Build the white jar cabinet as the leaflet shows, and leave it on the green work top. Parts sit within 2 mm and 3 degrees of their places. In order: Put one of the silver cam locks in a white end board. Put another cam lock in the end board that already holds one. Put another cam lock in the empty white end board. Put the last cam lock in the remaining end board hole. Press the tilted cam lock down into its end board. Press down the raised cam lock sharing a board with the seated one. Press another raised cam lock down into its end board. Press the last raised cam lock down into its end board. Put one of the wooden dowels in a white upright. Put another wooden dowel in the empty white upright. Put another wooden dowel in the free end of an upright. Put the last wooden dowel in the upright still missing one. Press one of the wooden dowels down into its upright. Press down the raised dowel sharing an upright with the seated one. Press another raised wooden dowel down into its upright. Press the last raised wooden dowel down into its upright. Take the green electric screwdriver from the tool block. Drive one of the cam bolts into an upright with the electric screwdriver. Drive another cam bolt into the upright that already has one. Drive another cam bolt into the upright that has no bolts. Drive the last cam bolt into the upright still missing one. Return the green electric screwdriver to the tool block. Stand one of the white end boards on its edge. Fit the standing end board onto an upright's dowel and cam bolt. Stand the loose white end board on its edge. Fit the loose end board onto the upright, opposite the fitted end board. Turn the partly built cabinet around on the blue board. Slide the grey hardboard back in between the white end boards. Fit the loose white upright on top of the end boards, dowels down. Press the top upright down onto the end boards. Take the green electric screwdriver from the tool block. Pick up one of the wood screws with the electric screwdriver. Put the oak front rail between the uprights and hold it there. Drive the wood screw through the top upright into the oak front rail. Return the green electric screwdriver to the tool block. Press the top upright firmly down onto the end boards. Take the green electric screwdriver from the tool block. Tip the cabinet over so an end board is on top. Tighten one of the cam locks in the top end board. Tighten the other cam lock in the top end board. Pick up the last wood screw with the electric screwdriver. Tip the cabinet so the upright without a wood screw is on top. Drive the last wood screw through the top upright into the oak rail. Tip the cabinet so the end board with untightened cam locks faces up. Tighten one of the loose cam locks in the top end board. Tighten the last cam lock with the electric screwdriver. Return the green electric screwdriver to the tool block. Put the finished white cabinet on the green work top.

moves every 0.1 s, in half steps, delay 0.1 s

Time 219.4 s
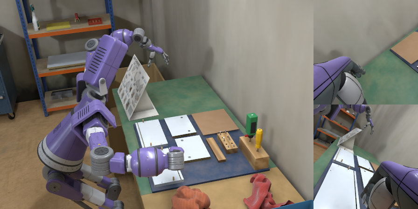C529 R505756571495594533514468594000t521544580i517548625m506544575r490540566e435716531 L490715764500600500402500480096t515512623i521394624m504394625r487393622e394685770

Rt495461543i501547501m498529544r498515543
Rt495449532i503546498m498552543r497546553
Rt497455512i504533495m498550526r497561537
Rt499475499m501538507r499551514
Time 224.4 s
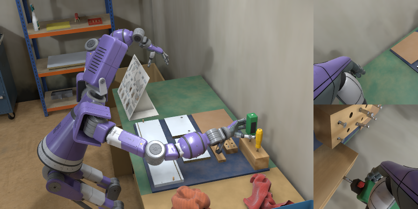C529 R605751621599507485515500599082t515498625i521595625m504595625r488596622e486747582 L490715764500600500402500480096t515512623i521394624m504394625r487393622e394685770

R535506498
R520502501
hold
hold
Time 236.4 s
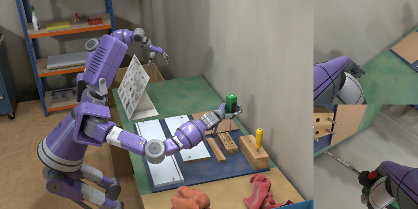C529 R593734641599506514486504599000t515543620i520557620m505549622r488551617e485743578 L490715765500600500402500480096t515512623i521394624m504394625r487393622e394685770

hold
R492502506497500495500m502490495
R481504513492500488500
R474504515490500484500
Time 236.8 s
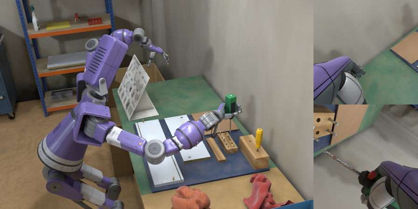C529 R592734642599503514486506599000t515543620i521557621m505548621r488552617e485743577 L490715765500600500402500480096t515512623i521394624m504394625r487393622e394685770

R473502514490500484500m499493496r500498499e488500477
R472504515490500484500e489498478
R473502517490500484500
R479508513492500488500m501492496
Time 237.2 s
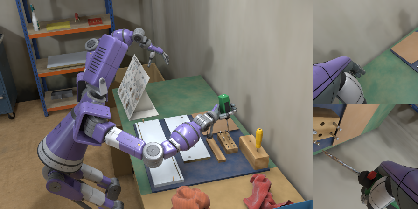C529 R586734645599492514488515598000t515543620i521557621m504548621r488552617e483744573 L490715765500600500402500480096t515512623i521394624m504394625r487393622e394685770

R486510507495500491500
R495508503
hold
hold
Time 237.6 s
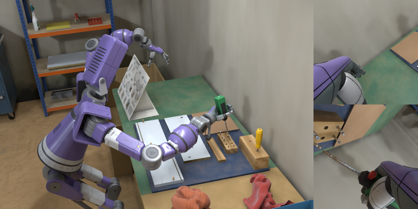C529 R584736647598486514489519598000t515543620i521557621m503548621r488552617e481746572 L490715765500600500402500480096t515512623i521394624m504394625r487393622e394685770

hold
R494500501
R492502501500500500500
hold
R498500499
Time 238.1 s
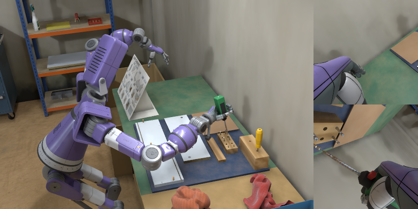C529 R583736647598486514489519598000t515543620i521557621m503548621r488552617e481747571 L490715765500600500402500480096t515512623i521394624m504394625r487393622e394685770

R498498499500500500500
hold
R500498500
R501500498
R501502498
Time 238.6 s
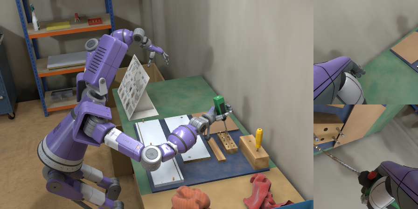C529 R582736647598486514489519598000t515543620i521557621m503548621r488552617e481747571 L490715765500600500402500480096t515512623i521394624m504394625r487393622e394685770

R503506497
R504508498501500498500
R504510498
R503510500
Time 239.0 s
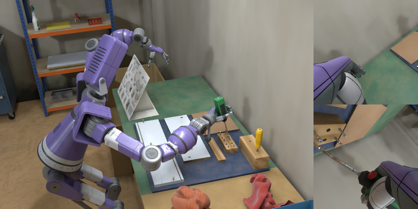C529 R583738646598484514489519598000t515543620i521557621m503548621r488552617e481747571 L490715765500600500402500480096t515512623i521394624m504394625r487393622e394685770

R501506498
R500502500
hold
R499498502t503533481i499486495r500499500
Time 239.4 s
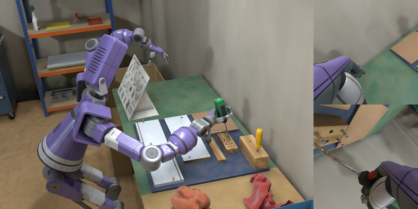C529 R583739646598484514489519598000t515543620i521557621m503548621r488552617e481747571 L490715765500600500402500480096t515512623i521394624m504394625r487393622e394685770

R499492502500500503500
R499486502502500504500
R508488496504500508500
R518494491507500514500
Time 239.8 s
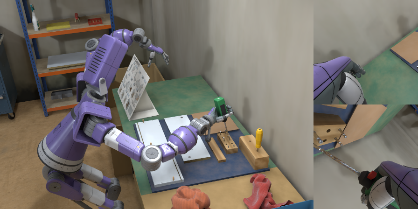C529 R583738646598486514489518598000t515543620i521557621m503548621r488552618e481747571 L490715765500600500402500480096t515512623i521394624m504394625r487393622e394685770

R524498486509500518500e510494513
R526498488509498520500
R527500486511500522500
R526496488509500520500
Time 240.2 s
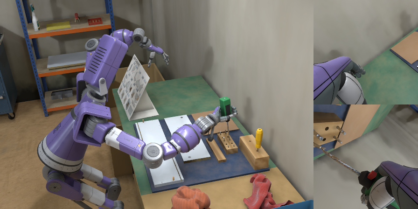C529 R588738644599497514486510599000t515543620i521557621m503548621r488552618e483746573 L490716765500600500402500480096t515512623i521394624m504394625r487393622e394685770

R523494488509500518500
R519488490507500514500
R511482493504500508500
R504474498
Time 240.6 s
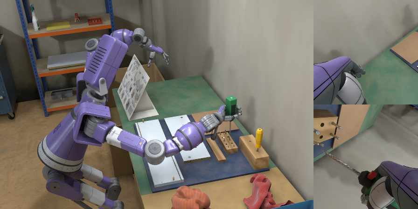C529 R593737641599508514486503599000t515543620i521557621m503548621r488552618e485744577 L490715765500600500402500480096t515512623i521394624m504394625r487393622e394685770

R500478500
hold
hold
hold
R491500505497500495500
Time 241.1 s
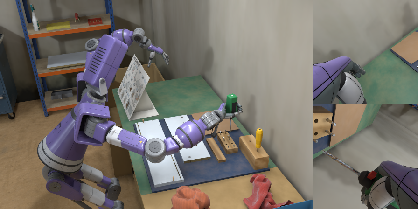C529 R593734641599508514486503599000t515543620i521557621m503548621r488552618e486742578 L490715765500600500402500480096t515512623i521394624m504394625r487393622e394685770

R480502512492500488500
R473504517490500484500
R472504515488500483500
R472504515488500483500
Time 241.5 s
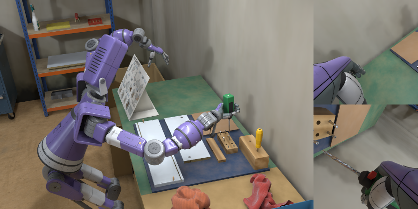C529 R590734643599503514486507599000t515543620i521557621m503548621r488552618e484743575 L490715765500600500402500480096t515512623i521394624m504394625r487393622e394685770

R473504514490500484500
R480508512492500488500
R488510508495500491500
R495506503
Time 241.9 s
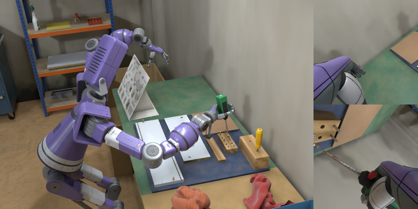C529 R584735646599490514488517598000t515543620i521557621m503548621r488552618e482744572 L490715765500600500402500480096t515512623i521394624m504394625r487393622e394685770

R497500500i499485494r501498500
R498498499499500502500
R500498500t504532482
Rr500496498
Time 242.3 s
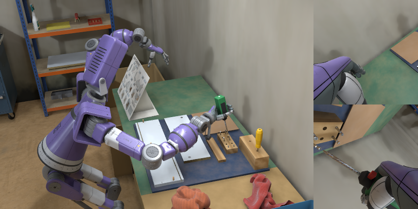C529 R584736647598488514488519598000t515543620i520556620m503548621r488552618e482745571 L490715765500600500402500480096t515512623i521394624m504394625r487393622e394685770

hold
hold
R499502502498500499500r500499500
R499506502
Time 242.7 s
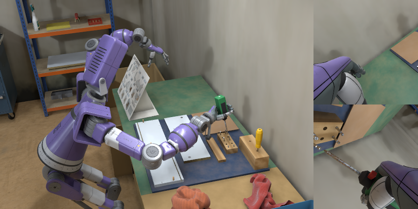C529 R584736647598488514488519597000t515543620i520556620m503547621r488551617e482745572 L490715765500600500402500480096t515512623i521394624m504394625r487393622e394685770

R500510500
R503510497e500494497
R503510497e501492496
R503508497
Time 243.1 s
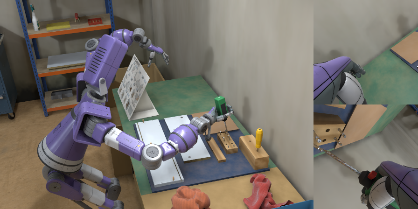C529 R584738647598487514488520597000t515543620i520556620m503547621r488551618e482745571 L490715765500600500402500480096t515512623i521394624m504394625r487393622e394685770

R501510498499500502500
hold
hold
R503508500
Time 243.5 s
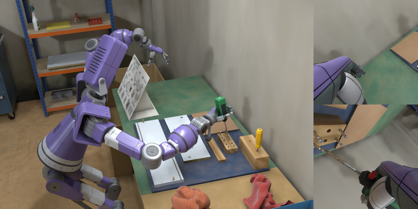C529 R584738647598487514488520597000t515543620i520556620m503547621r487551618e482744571 L489715765500600500402500480096t515512623i521394624m504394625r487393622e394685770

R500502500
R500496500
R505486497503500505500
R515492492507500511500
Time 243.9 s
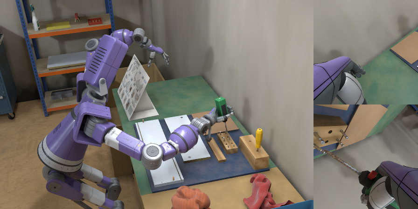C529 R584739647598488514488520597000t515543620i520556620m503547621r487551618e482745571 L490716765500600500402500480096t515512623i521394624m504394625r487393622e394685770

R521496487510500516500e507500514
R526498485512500517500
R524500486512500520500
R523498485512500520500t502532482r501498499
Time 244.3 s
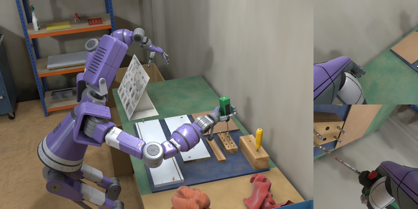C529 R588738644599496514487513598000t516543620i520556620m503547621r487551618e483744573 L490715765500600500402500480096t515512623i521394624m504394625r487393622e394685770

R521492487510500516500
R517490488507500514500
R511480493
R503474497
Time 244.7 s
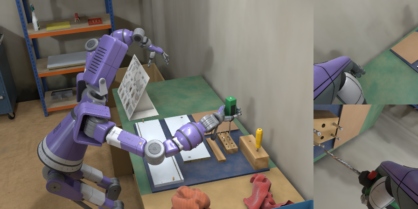C529 R593738642599507514486504599000t515543620i520556620m503547621r488551617e485743577 L490715765500600500402500480096t515512623i521394624m504394625r487393622e394685770

R499480502
hold
R500498500
hold
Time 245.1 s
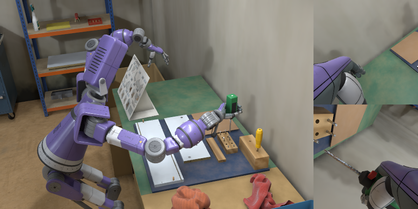C529 R593734641599508514486504599000t515543620i520556620m503547621r488551617e486741577 L490715765500600500402500480096t515512623i521394624m504394625r487393622e394685770

hold
R492500506495500496500
R484502513490500490500
R478504518489500485500
R476504516487500484500
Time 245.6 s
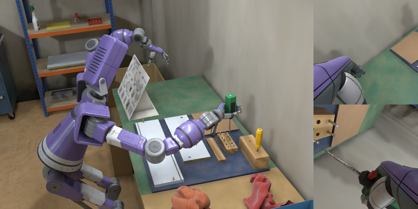C529 R591734643599505514486507599000t515543620i520556620m503547621r488551617e485741576 L490715765500600500402500480096t515512623i521394624m504394625r487393622e394685770

R476502519487500484500
R479502516487500487500e496490486
R484506513490500490500
R491508508492500494500
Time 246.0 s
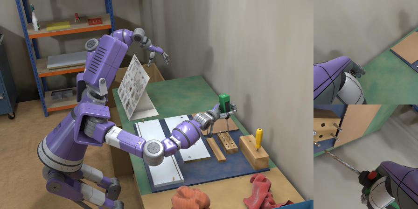C529 R587735646599495514488518598000t515543620i520556620m503547621r488551617e484741573 L490715765500600500402500480096t515512623i521394624m504394625r487393622e394685770

R495510503
R499502502
hold
hold
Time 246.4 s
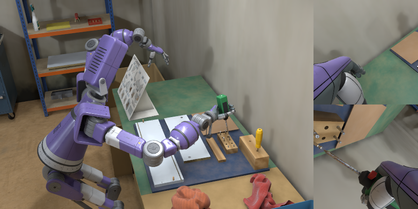C529 R585736647599492514488522597000t515543620i520556620m503547621r488551617e483742572 L490716765500600500402500480096t515512623i521394624m504394625r487393622e394685770

R500502500
R500506500500500500500
R500510500
R501510498
R503510497
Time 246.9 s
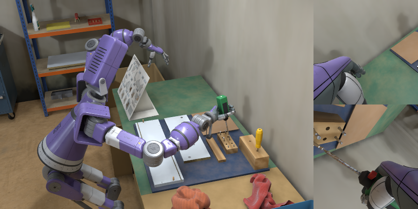C529 R586737647599491514488522597000t515543620i520556620m503547621r488551617e483742572 L490715765500600500402500480096t515512623i521394624m504394625r487393622e394685770

R503510497
hold
hold
hold
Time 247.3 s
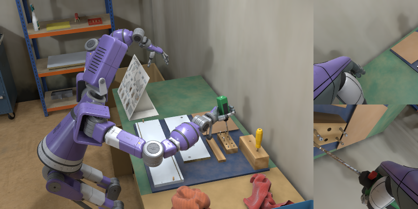C529 R586738647599491514488521597000t515543620i520556620m503547621r488551617e483742572 L489715765500600500402500480096t515512623i521394624m504394625r487393622e394685770

hold
R500502500
R498496499500500500500
R504496495505500504500
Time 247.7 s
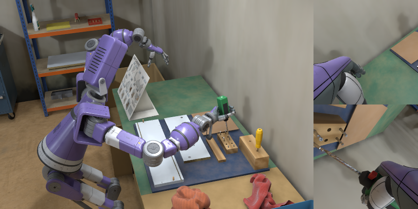C529 R586738647599492514488522597000t515543620i520556620m503547621r488551617e483742572 L490715765500600500402500480096t515512623i521394624m504394625r487393622e394685770

R512496489508500509500
R517496486510500513500
R520496485513500513500
R520496485514500514500
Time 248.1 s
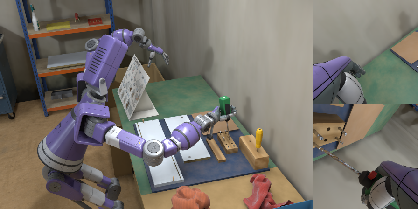C529 R588738645599497513487516598000t515543620i520556620m503547621r488551617e484741573 L490715765500600500402500480096t515512623i521394624m504394625r487393622e394685770

R520498485513500516500t502533481r500499500
R518492484510500513500
R513488487507500511500
R508478494
